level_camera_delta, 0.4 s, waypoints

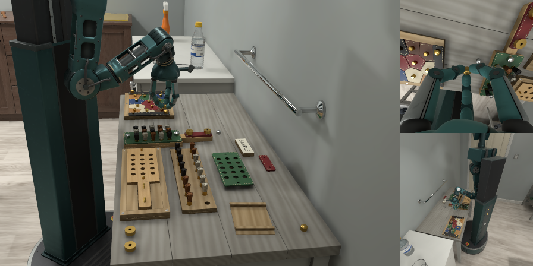R -97 488 1248, 0 100 -1, -16 0 -99, 11, tips 0 -12 152, 13 7 152, -13 7 152. Base. Camera 576, 2 43 90, 100 -5 0

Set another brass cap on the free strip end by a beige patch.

R407505547500452501489t500506497i492495496m508495496 B500500500
